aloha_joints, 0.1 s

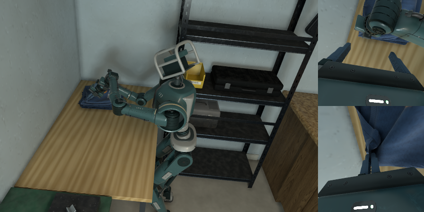R joints 39 11 -1 75 12 -72 -96, 679 -304 895, 67 -1 -74, -74 -8 -67, 4. L joints 89 -9 -80 66 64 -65 -11, 543 -213 1043, 45 -44 -78, -89 -13 -44, 110. Torso joints 392. Base. Camera 136 1404 2025, -1 -83 -55, -99 -5 9
[1.548, -0.162, -1.404, 1.155, 1.119, -1.140, -0.186, 1.00, 0.686, 0.200, -0.025, 1.306, 0.203, -1.254, -1.683, 0.04, 0.392, 0.000, 0.000, 0.000]

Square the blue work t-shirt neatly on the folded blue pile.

[1.548, -0.162, -1.404, 1.155, 1.119, -1.140, -0.186, 1.00, 0.686, 0.200, -0.025, 1.306, 0.204, -1.254, -1.682, 0.15, 0.392, 0.000, 0.000, 0.000]
